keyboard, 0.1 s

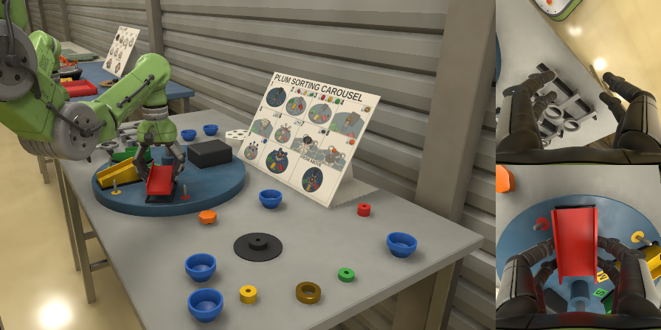R -220 414 929, 0 100 0, -100 0 -1, 49, tips 18 -35 146, 18 30 146, -18 31 146, -18 -34 146. L -598 386 1219, 0 100 0, -99 0 17, 72, tips 18 44 146, 18 -44 147, -18 -44 146, -18 44 147. Base. Camera 489, 0 39 92, 100 0 0

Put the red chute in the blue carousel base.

R> f5 x15
